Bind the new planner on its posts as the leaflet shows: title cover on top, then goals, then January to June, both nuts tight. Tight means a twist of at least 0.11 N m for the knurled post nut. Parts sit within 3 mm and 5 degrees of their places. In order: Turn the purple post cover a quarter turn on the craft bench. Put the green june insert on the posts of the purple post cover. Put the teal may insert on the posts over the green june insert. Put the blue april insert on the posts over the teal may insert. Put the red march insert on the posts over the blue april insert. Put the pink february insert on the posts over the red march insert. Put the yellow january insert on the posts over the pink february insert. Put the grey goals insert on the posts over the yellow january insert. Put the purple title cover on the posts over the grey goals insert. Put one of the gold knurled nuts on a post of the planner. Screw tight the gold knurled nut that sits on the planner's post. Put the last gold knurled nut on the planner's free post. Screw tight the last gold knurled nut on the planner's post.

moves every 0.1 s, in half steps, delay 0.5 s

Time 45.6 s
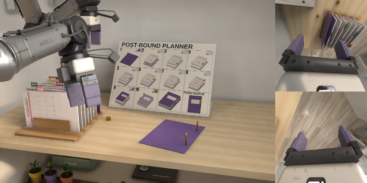C517 R463561419519596480561473425094e421519354 L455537529500600500477500403094e391520570

R366496491510458521500
R399492493509468515500
R436492495506480511500
R469496497
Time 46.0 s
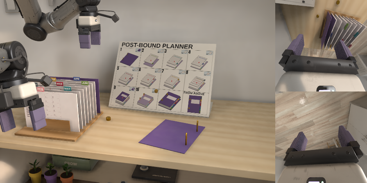C517 R423574417514598489594483471094e406521342 L455537529500600500477500403094e391520570

hold
hold
hold
hold
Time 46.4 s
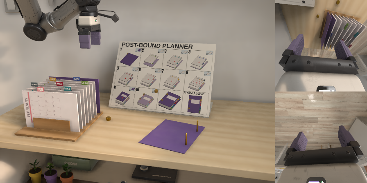C517 R394574416503600499600497501094e396520335 L455537529500600500477500403094e391520570

hold
B501500503
B502500507
B504500513
B506500519
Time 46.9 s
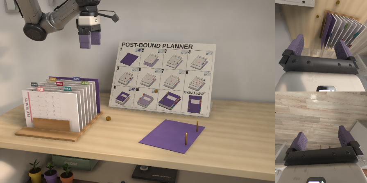C517 R390574415500600500600500505094e394520334 L455537529500600500477500403094e391520570

B509500525
B511499531
B513499536
B515499541
B517498546
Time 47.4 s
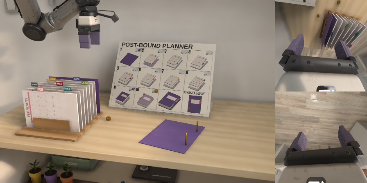C517 R392574416500600500600500507094e397520334 L454537530500600500479500402094e390520571

B519497552
B522496556
B525495560
B528493564
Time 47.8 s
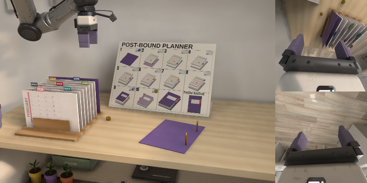C517 R399574416500600500599500515094e411520336 L451537535500600500487500401094e384520570

B530491569
B532488573
B535485576
B537482579
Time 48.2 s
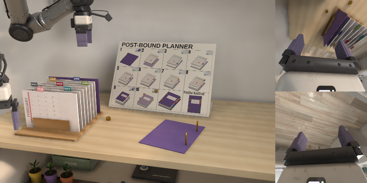C517 R411574418500600500596500529094e435520340 L446537543500600500501500400094e374520568

B538479581
B538476584
B538473586
B538469589
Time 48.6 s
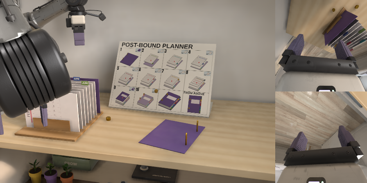C517 R429574420500600500588500547094e467520348 L439537550500600500520500402094e364520561

B538466590
B537463591
B534459591
B531457591
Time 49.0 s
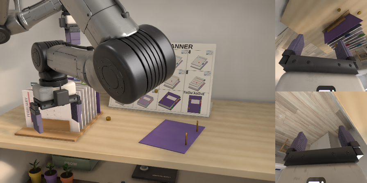C517 R451574424500600500575500566094e504520362 L431537552500600500542500409094e355520546

B529455592
B525454591
B522454591
B518454589
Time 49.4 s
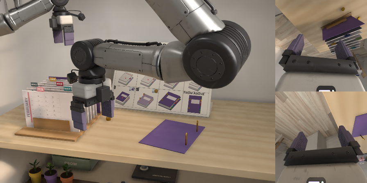C517 R474574429500600500556500583094e542520383 L423537548500600500564500423094e351520523

B514454588
B511455586
B509457584
B505459581
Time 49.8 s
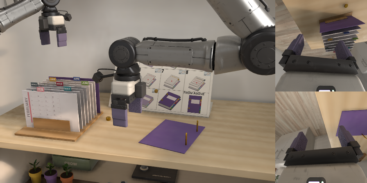C517 R496574434500600500533499594094e573520407 L415537536500600500582500442094e352520492

B502462579
B500465576
B498467572
B497470568
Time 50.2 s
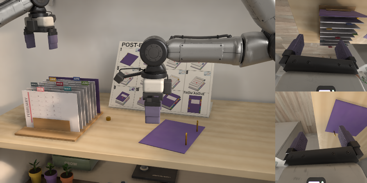C517 R513574439500600500508500600094e595520432 L410537517500600500593500464094e360520460

B496473564
B495477560
B495480555
B495483550
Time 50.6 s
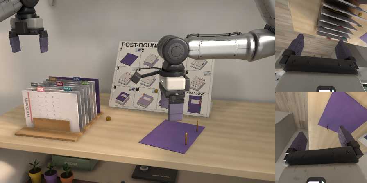C517 R525574444500600500486500599094e606520455 L406537497500600500599500486094e371520429

B495485545
B495487541
B495489536
B496492530
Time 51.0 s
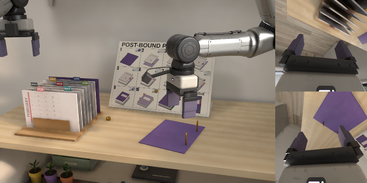C517 R532574447500600500468500595094e609520473 L405537477500600500600500505094e383520404

B497494524
B498495518
B498496512
B499498507
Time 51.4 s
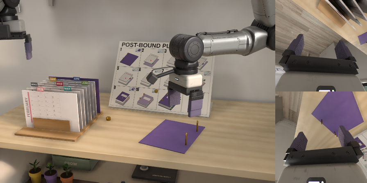C517 R534574449500600500455500589094e607520486 L405537462500600500598500518094e392520387

hold
hold
hold
hold
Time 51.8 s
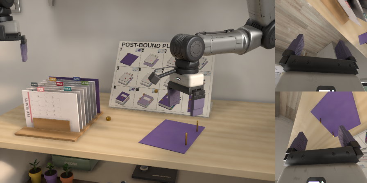C517 R535574450500600500449500586094e605520492 L405537454500600500597500525094e398520378

hold
hold
R502514500500502500460 L512512498502504500500e492488489
R506530501500504500460 L526526495504508499500e482472479
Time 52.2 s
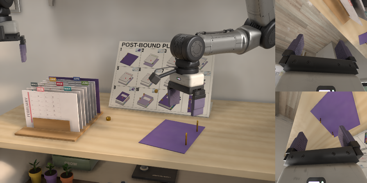C517 R535574451500600500448500585094e605520493 L405537453500600500596500527094e399520376

R510544500500506500460 L545548492506514499500e472458468
R510548500500506500500 L563566491508520499500e472456470
R506542501500504500460 L577576486510524498500e497478472
R504528501500500500460 L583576485509524496500e526504473
R504512499500500500464 L590572482511526496500e544518472
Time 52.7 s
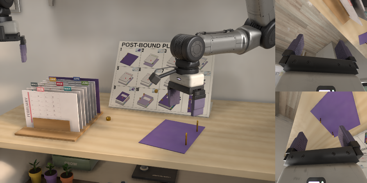C517 R535574451500600500448500586094e605520493 L406537453500600501597500526094e398519376

L594564481513526496500
L597554477516528497500
L601546474516528497500
L605538473517528495500
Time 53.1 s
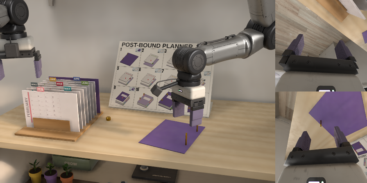C517 R537583451500600500451500587067e606521491 L417550451501600505599498513094e394512370

L607530473517528495500
L609520471519528495500
L612510470521528494500
L613500472523528494500
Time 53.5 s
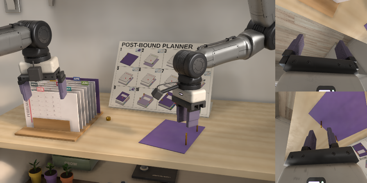C517 R537585450500600500451500587031e606521490 L436563447505599513600496494094e404516364

L611490472523528494500
L609484473523526494500
L603480474521524494500
L590482478517520495500
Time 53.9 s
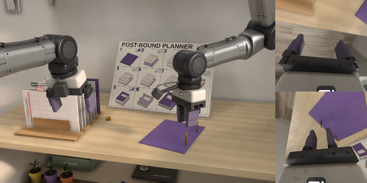C517 R537585451500600500451500587031e606521490 L458570441512596524596495474094e414518358

L572486483515516495500
L549490487511512496500
L529494491508508497500
L512496498
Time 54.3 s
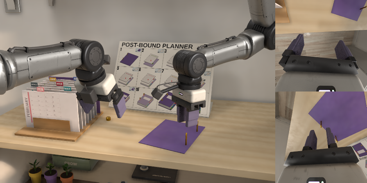C517 R537585451500600500451500587031e606521490 L481568435521591536589497455094e424517351

hold
hold
hold
hold
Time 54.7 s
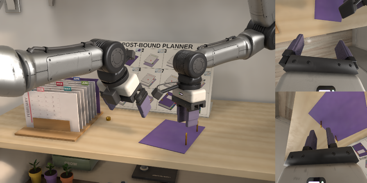C517 R537585451500600500451500587031e606521490 L496565431529586543583500444094e432517348

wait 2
R500514500
R500528502
R498546502500498500500
R498556502
R498560500
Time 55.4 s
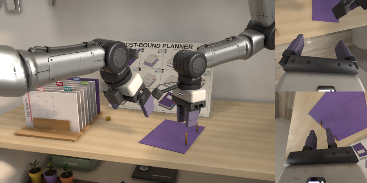C517 R537585451500600500451500587031e606521490 L498565431530585544582500443094e432517348

R500552500
R502536500
R500522500
R500512500
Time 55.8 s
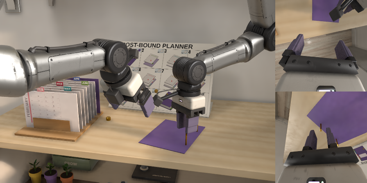C517 R537592451500600500451500587031e606522489 L498565431530585544582500443094e432517348

hold
hold
hold
R500498500500500500470
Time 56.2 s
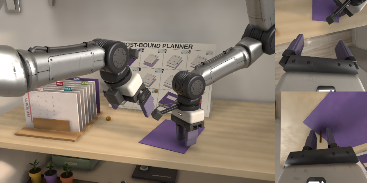C517 R537601451500600500451500587031e604524487 L498565431530585544582500443094e432517348

hold
R500500500
hold
hold
hold
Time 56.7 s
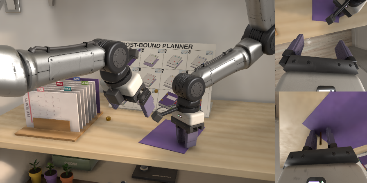C517 R537602451500600500451500587031e604525487 L498565431530585544582500443094e432517348

hold
hold
hold
hold
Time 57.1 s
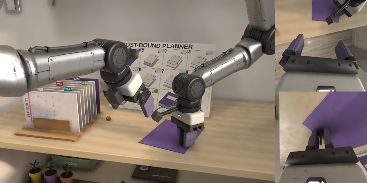C517 R537602451500600500451500587015e604525487 L498565431530585544582500443094e432517348

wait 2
R500486500
R498474498500504500500
R491474497500514500500
R481482495500526500500e495508493
R475490494500534500500
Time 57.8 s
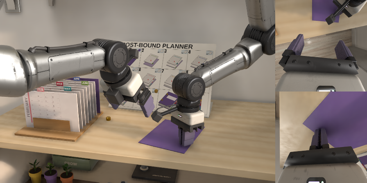C517 R537602451500600500451500587005e604525487 L498565431530585544582500443094e432517348

R471496495500536502500 L500500500
R473500497500538502500
R473500499500538500500
R472500501500538500500
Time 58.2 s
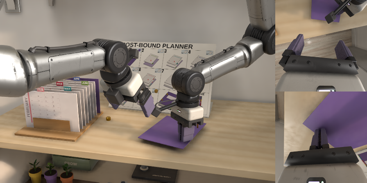C517 R536598451500600500456500590005e604524487 L498565431530585544582500443094e432517348

R472500503500538500500
R472500505502540500500
R473498507502540500500
R473498507500538500500e485512484
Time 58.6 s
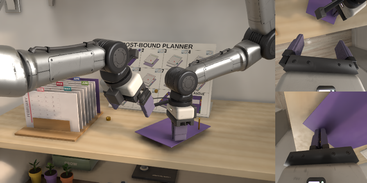C517 R531597450500600500481500598005e602528483 L498565430530585544582500443094e432517348

R473500511500538500500
R474500513500538500500
R476500512502538500500
R478500514502538500500
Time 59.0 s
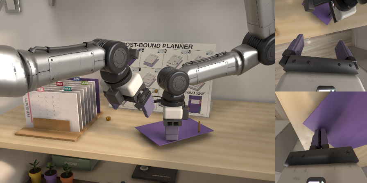C517 R525597450500600500509500600005e600531478 L498565430530585544582500443094e432517348

R478500516500538500500
R479498520500538500500
R479498520500538500500
R481500522502540500500
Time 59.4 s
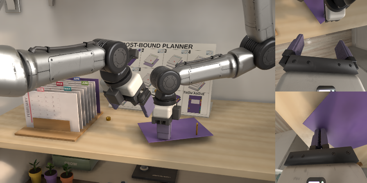C517 R520597453500600499536501593005e597534474 L498565430530585544582500443094e432517348

R483500521502540500500e490508490
R486500523500538500500
R486498525500536500500
R488498524500536500500
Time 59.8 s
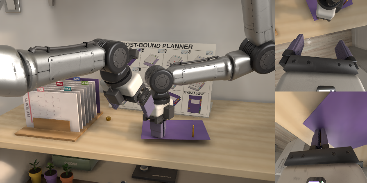C517 R515597456500600499560500580005e595536470 L498565431530585544582500443094e432517348

R490502522502534500500
R493510517502526500500
R496520513500518500500
R497522507
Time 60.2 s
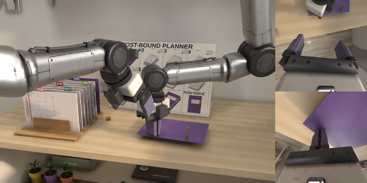C517 R512597461500600500580500560005e593538468 L498565431530585544582500443094e432517348

R498518500
R500510500
hold
hold
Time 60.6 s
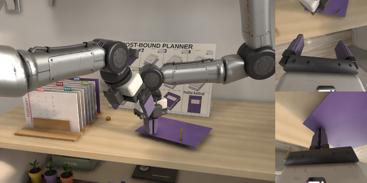C517 R510599465500600500591500542005e591539465 L498565430530585544582500443094e432517348

R500500500
R500500500500500500515
R500500500500500500514
R500500500
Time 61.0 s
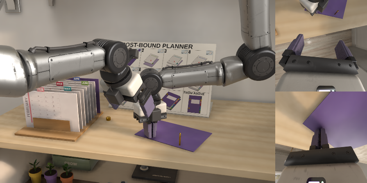C517 R510602465500600500592500540005e590539464 L498565430530585544582500443094e432517348

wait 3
R500498500
R500482500
R500462500
R496432503502498502500
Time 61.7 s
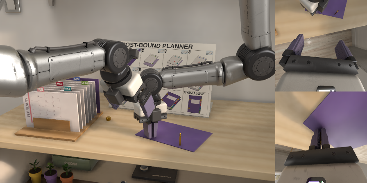C517 R510602465500600500592500540012e590539464 L498565430530585544582500443094e432517348

R491412508505496505495e508492521
R477424520511488514500
R467450532518482521500
R460466536521478525500
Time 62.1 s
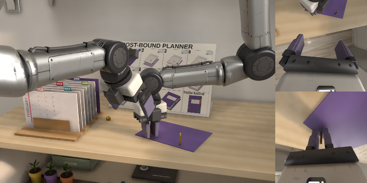C517 R510601465500600500592500540019e590539464 L498565430530585544582500443094e432517348

R457468534521476525500
R458466536523476526500
R460466538523478526500 L500500500
R459466534521478527500
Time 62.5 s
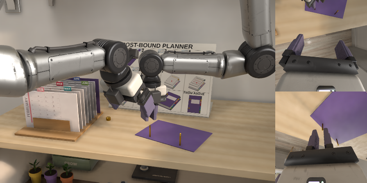C517 R508586467495600503590503543014e592538467 L498565430530585544582500443094e432517348

R459466534521476527500
R459466534521476527500e506484533
R460466536523478526500
R459466534523478526500
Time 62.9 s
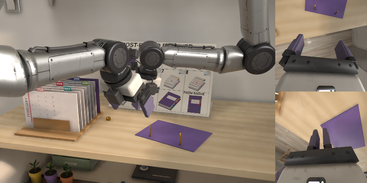C517 R499579474476596516580510558014e592536473 L498565431530585544582500443094e432517348

R459466532521476527500
R461464533521476527500
R461464533521478527500
R457470530521478527500
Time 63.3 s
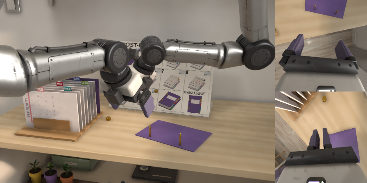C517 R491572482456586525567514573014e593533478 L498565430530585544582500443094e432517348

R452480527521478525500
R446496526521478525500
R443510522518480523500
R442524516518482521500
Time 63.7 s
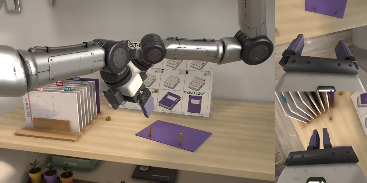C517 R483565488436572528552513585014e594531484 L498565430530585544582500443094e432517348

R447528511513484518500
R461526507510490512500
R477516506505494507500
R488508502
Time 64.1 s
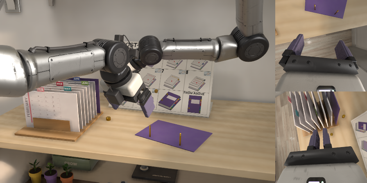C517 R473561495421555527536507593014e591529488 L498565431530585544582500443094e432517348

hold
hold
hold
hold
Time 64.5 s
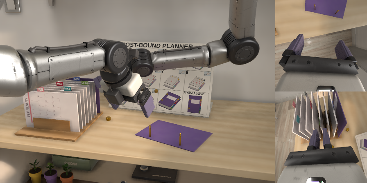C517 R463566497412542522525501597014e584532487 L498565430530585544582500443094e432517348

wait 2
R494508501
R487516504
R473526507502500500500
R465530508
R463528509
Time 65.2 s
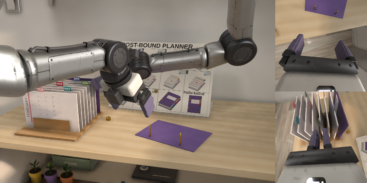C517 R461567498411541522524501597014e582532487 L498565430530585544582500443094e432517348

R467520508
R475512506
R485508505
R494504503
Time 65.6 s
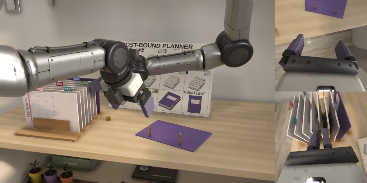C517 R457570499411541522524500597014e579533486 L498565430530585544582500443094e432517348

hold
hold
R498500500500500500487
hold
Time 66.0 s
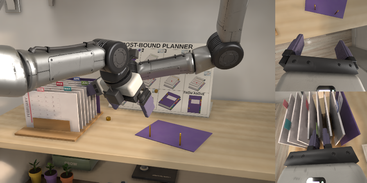C517 R451574500411541522524500597014e572535485 L498565430530585544582500443094e432517348

hold
hold
hold
hold
hold
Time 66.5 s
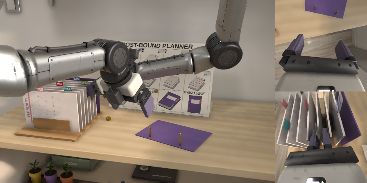C517 R451575501411541522524500597014e571535485 L498565430530585544582500443094e432517348

hold
hold
hold
R508484499e510494512
